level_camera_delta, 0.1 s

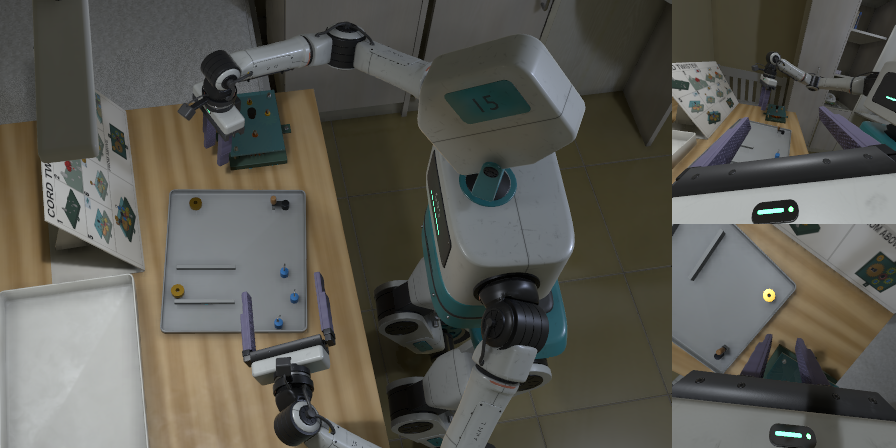R -174 1719 1149, -9 99 -6, -57 0 82, 44. L -19 1555 741, -12 10 99, 93 -33 15, 128. Base. Camera 1814, 4 87 49, 100 -5 0

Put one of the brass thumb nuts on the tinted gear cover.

R491501482501481498500 L500500500500500500500 B500500500
